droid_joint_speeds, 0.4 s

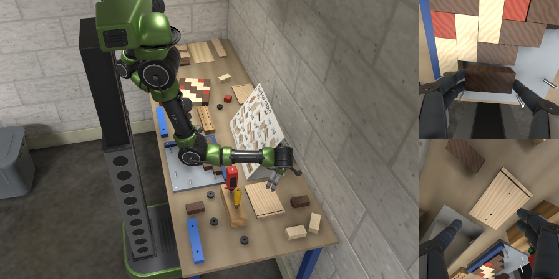R joints 19 9 87 39 -82 120, 526 -294 140, -9 10 -99, -73 -68 0, 96, tips 0 -57 145, 12 56 147, -12 56 147. L joints -51 -32 114 30 -54 129, 188 19 89, 0 0 -100, 0 -100 0, 75, tips 0 47 145, 12 -46 147, -12 -45 147. Torso joints 841. Base. Camera 10 -1201 1345, 17 70 -69, 97 -23 0

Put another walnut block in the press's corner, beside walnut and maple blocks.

[-0.14, 0.38, -0.82, -0.73, 1.23, 1.16, 0.24, 0.000, 0.000, 0.000, 0.000, 0.000, 0.000, 0.000, 0.000, 0.000, 0.00, 0.00, 0.00, 0.00, 0.00, 0.00, 0.52, 0.000, 0.000, 0.000, 0.000, 0.000, 0.000, 0.000, 0.000, 0.000, 0.000, 0.000, 0.000, 0.000]
